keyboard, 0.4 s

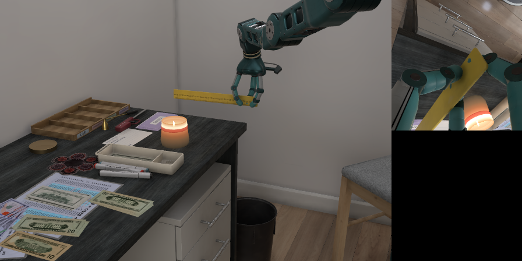R 165 544 1660, -12 95 -28, -39 -31 -87, 15, tips 0 -1 149, 20 12 152, -20 12 153. Camera 644, -1 36 93, 100 2 0

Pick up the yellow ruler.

> a3 r2 s6 z2
